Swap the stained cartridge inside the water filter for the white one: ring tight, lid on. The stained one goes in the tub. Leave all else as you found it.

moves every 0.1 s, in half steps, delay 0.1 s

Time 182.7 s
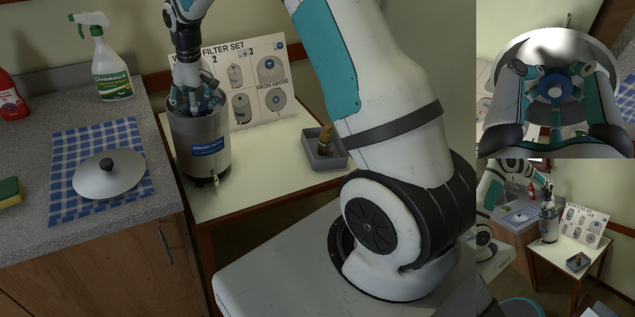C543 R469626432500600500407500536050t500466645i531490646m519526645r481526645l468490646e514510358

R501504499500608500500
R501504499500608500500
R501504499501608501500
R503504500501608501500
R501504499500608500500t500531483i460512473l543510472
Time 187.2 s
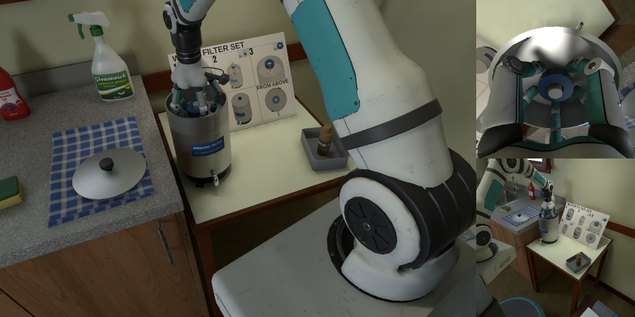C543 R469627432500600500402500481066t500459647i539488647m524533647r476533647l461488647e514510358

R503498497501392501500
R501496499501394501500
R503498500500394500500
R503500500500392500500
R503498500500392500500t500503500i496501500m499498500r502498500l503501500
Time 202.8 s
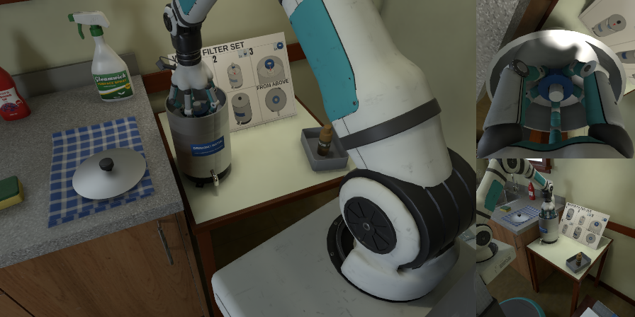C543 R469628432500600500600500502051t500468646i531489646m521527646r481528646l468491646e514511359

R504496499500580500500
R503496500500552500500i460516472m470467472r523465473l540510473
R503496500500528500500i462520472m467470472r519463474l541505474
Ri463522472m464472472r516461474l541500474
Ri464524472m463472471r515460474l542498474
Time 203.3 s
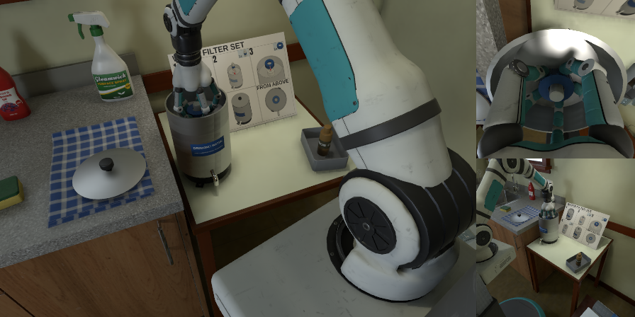C543 R469628432500600500588500453051t500468646i529484646m526523646r487531645l468497645e514511358

Ri464526472m463472471r514459474l543497474
hold
Ri465527472m463473471r513458473l544495473
R504494499i465528472m462473471l544495473
Ri466529472r513458473l544494472
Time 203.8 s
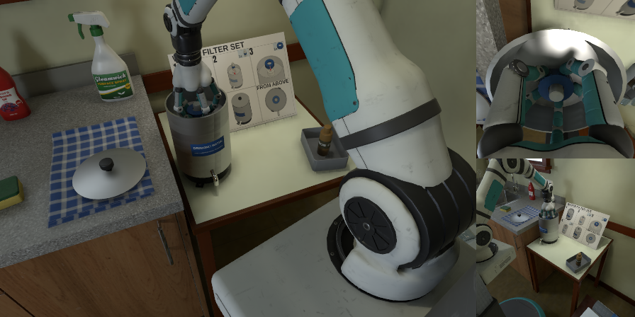C543 R469628432500600500589500454051t500468646i529484646m524524646r486531645l468496645e514511358

hold
Ri466530472m462474471r512457473l545493472
Ri466531472m461474471l545492472
Ri467532471r511456472
R504494499500506500500t500517492i477517486m477485488r507475489l528500487
R503492497500502500500t500501500i499500500m500499500r501500500l500501500
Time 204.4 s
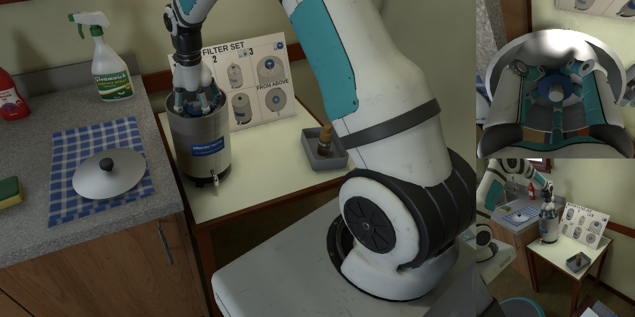C543 R469628432500600500590500456051t500467646i529485646m523525646r484530645l467494646e514510358

Rt500499500i500499500m501500500r500501500
R503492497500504500500i501500500l500500499
Rt500500499m500500499l500499499
R503496500i500501499m500501499r499500499
Rt500497499i504501499m502504500r497503500l496498500
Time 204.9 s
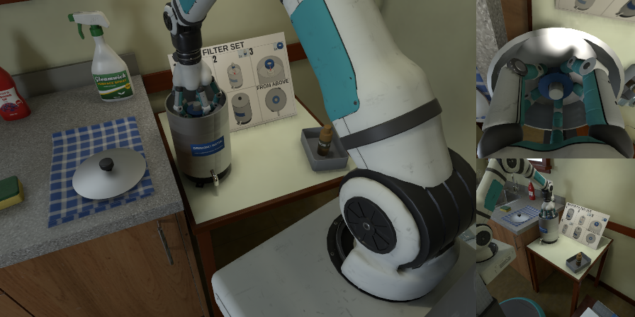C543 R469627432500600500590500456056t500464647i532483646m526526646r484532646l465494646e514510358

Rt500494499i507502499m501507500r493504500l494495500
Rt500494500i508503500m500506500r493503501l495493501
Rt500497501i505503501m499504500r495500501l498495501
R501486499
R501470499m499501500r499499500
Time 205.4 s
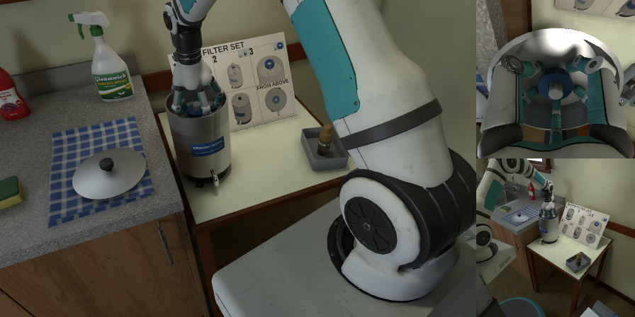C543 R469627432500600500590499456067t500458646i539486646m526532646r477535646l460488647e514510358

R503448500
R503430497
R491418487500498500500
R474418472500496500500t500502500i499501500m499500500r500499500l502500500
R452440454500496500500t500505500i496502500m497497500r502496500l505501500
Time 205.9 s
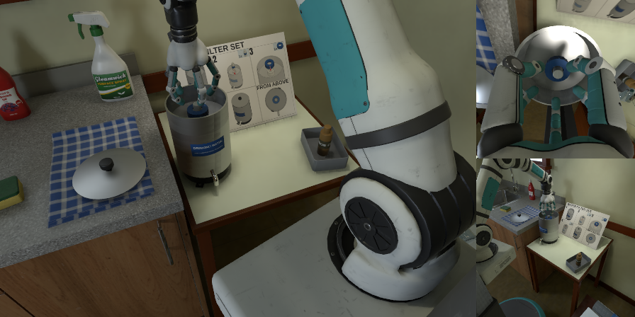C543 R467611430500600500590500457067t500459647i540487647m525533646r476534646l460488647e517505353

R436466437499496501500t500505500i495502500m495494500l505501500
R428480428499496501500t500505500i495501500m497497500r502496500l505501500
R428482428500496500500t500505500i495501500m497497500r503496500l505502500
R428482428500496500500i495501500m498497500l504501500
R428482428r503497500l503501500
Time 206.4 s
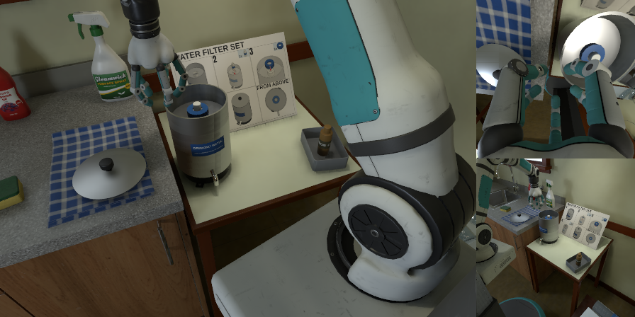C543 R449603413500600500592500460054t500466647i533489647m521529646r479529646l467489647e513501344

R426480429499496501500t500505498i494502498m496495498r504495498l507502498
R429480429t500501500i499500500m500500501r500499500l501500500
R429484429499496501500m500500501r500499500
R429490429499496501500t500498501i502500501m501501501r499501501
R433516434500496500500
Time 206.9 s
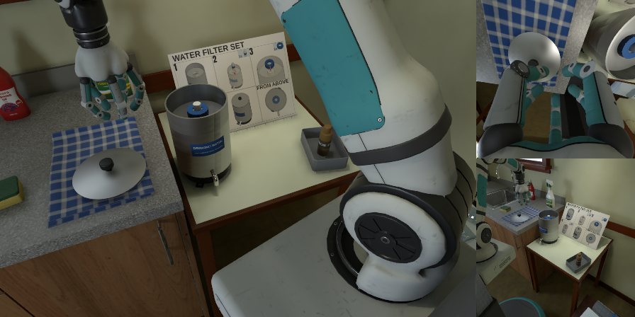C543 R427599392500600500593500464048t500469647i530490646m519526647r481526646l470490646e505501336

R443544444500496500500
R463572463499494501500
R485582484
R500570494
R503546497501498501500
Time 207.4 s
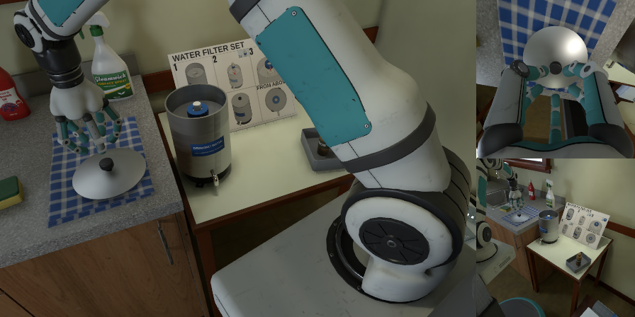C543 R418614384501600499594499467048t500468647i531490647m519526647r481526646l470490647e497506336

R503520497
hold
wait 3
R503498500
R503500500
hold
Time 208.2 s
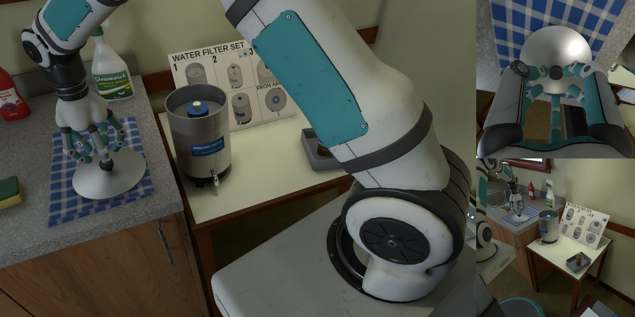C543 R418619384500600500595500467048t500468647i531490647m519526647r481526646l470490647e495508336

hold
R503498500
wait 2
R503508500
R503522500
R503534500
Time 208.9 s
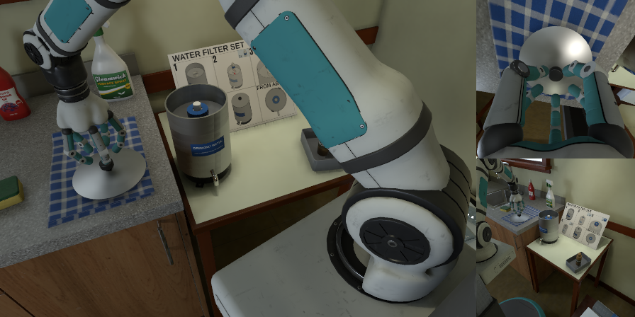C543 R418621384500600500595500467048t500468647i531490647m519526647r481526646l470490647e495509337

R503536500t500502500i498500500m499499500r501499500l502501500
R504534499t500505500i495501500m497496500r503496500l505502500
R504526499
Rt500505500i495502500m497496500r503496500l505502500
R501502499t500505500i495502500m497496500r503496500l505502500
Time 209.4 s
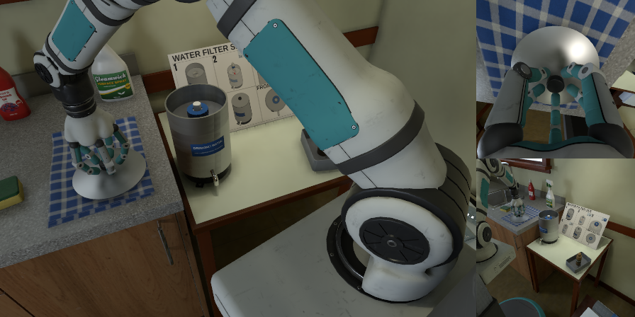C543 R418629384500600500595500467040t500473647i527491647m517523647r483523646l474491647e492512339

Rt500505500i495502500m497496500r503496500l505502500
Rt500505500i495502500m497496500r503496500l505502500
Rt500505500i495502500m497496500r503496500l505502500
Rt500505500i495502500m497496500r503496500l505501500
Rt500506497i492502496m495493496r505493496l509502496
Rt500517490i476508484m485479484r515480485l525507484
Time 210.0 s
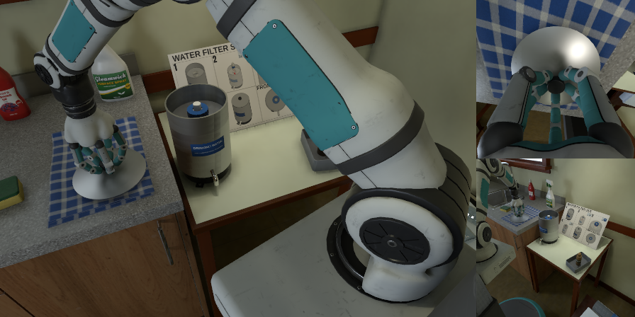C543 R418629384500600500595500467029t500479647i521493648m513519648r486519647l479494648e492512339

R504496499t500527480i463512469m477468469r522469470l537512469
R503482500500496500500t500530478i461513466m475466466r524467467l540513465
R503460500500490500500t500529479l539513466
R503426500500482500500t500528480m476467467r524468468
R506400503499474501500l538513467
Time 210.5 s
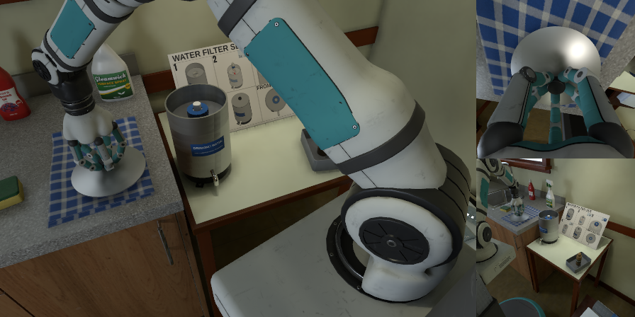C543 R418626384500600500596500471025t500481645i519494646m512517646r487517646l482494646e493511338

R518396513499468501500
R534408528500466500500
R555440550500466500500
R574470568500466500500
R585490577500468500500
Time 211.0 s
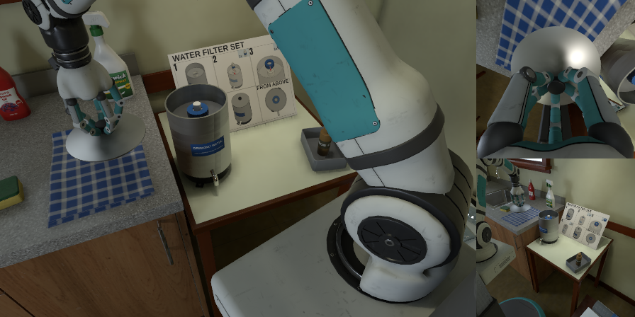C543 R425603390500600500600500499025t500481645i519494646m513517646r487517646l482494646e503503336

R585496577500470500500
R585496577501470499500
R585498577501470499500
R585498577500472500500
R585498577500472500500
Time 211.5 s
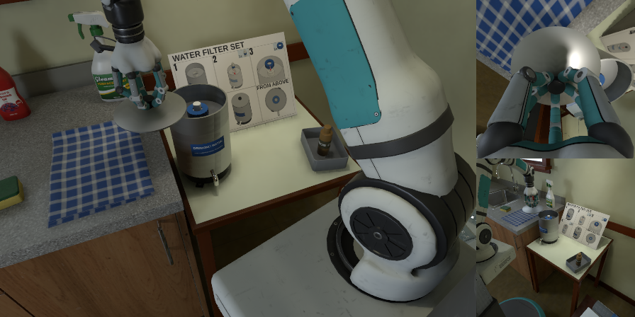C543 R446603411500600500596500527025t500481645i519494646m513517646r487517646l482494646e511501342

R585496577501470499500
R581500572501470499500
R562516555500472500500
R541532533500478500500r525469468l538514467
R519532515501486499500
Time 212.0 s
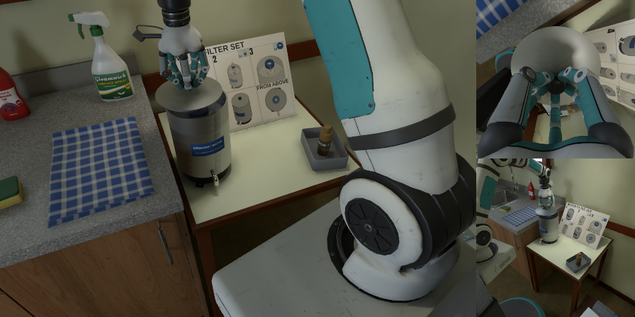C543 R467604430500600499586501552025t500481645i519494646m512517646r487517646l482494646e518503351

R507524504t500525482i464511471m477469470r524471471l536513470
R503520497t500520487i470509479m480474478r520476479l529510478
R503518497t500516491i475507484m483478483r517480484l525509483
Rt500514493i478507487m485481486r515483487l521508486
Rt500513493i480506488m486483487r514485488l520508487
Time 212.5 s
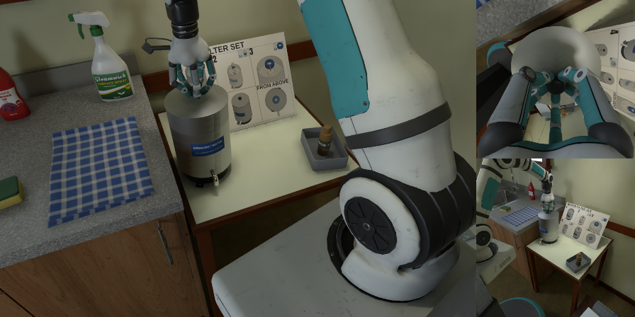C543 R469611432500600500582500557025t500481646i519494646m513517646r488517646l481494646e517505353

R501506499t500512494i482506490m487484489r513486490l518507489
Rt500511495i484505491m488486490r512487491l517507490
Rt500508496i488504494m491489493r509490494l513505493
Rt500503499i496501498m497496498r503497498l505502498
R501504499t500500499i499500500m500499500r500500499l501500500
Rt500499500i501500500m501500500r500500499l499500500
Rr500500499
Rt500499500m500501499r500501500l500500499
Rt500497499i503499499m501502499r499502500l498499499
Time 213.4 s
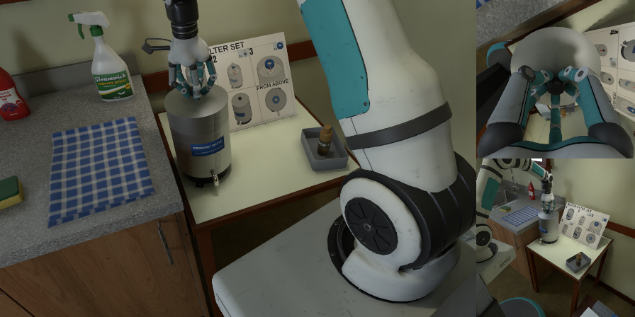C543 R469612432500600500582500557030t500479646i521493647m514519647r486519646l478494647e517505354

Rt500492499i507497499m504506499r497505500l493498499
Rt500490500i510496500m506509500r494508500l489496499
Ri508497501m504506501r496506501l492497501
Rt500496501i504499501m502503501r498503501l496498501
R504490499t500497501i503499501m501502501r499502501l498499501
